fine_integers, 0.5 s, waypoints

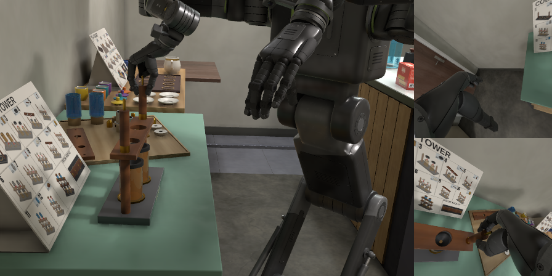R 375 -322 255, 0 0 -100, 37 -93 0, 14, tips 16 32 124, 24 61 125, 6 60 124, -10 43 56, -22 42 51. L 512 200 344, 0 0 -100, -100 0 0, 96, tips 15 12 123, 21 -106 124, 4 -106 125, -13 -107 122, -28 -104 102. Base. Camera 1139 632 528, -70 -65 -31, -69 72 4
37473,-32219,25481,-30850,-5903,67,1376,1558,3181,12392,2353,6092,12518,559,6023,12397,-1026,4313,5614,-2203,4179,5099,51164,19957,34400,22221,-22202,9,9600,1507,1198,12309,2108,-10566,12423,399,-10620,12529,-1253,-10689,12155,-2813,-10438,10221,0,0,0

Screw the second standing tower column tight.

37502,-32206,25605,-28654,-12788,-11,2186,1566,2734,12410,2321,6597,12547,556,6463,12421,-1074,4266,5574,-2164,4178,5096,51163,19963,34404,22226,-22205,9,9600,1507,1198,12309,2108,-10566,12423,399,-10620,12530,-1253,-10689,12155,-2813,-10438,10221,-1,1,-2
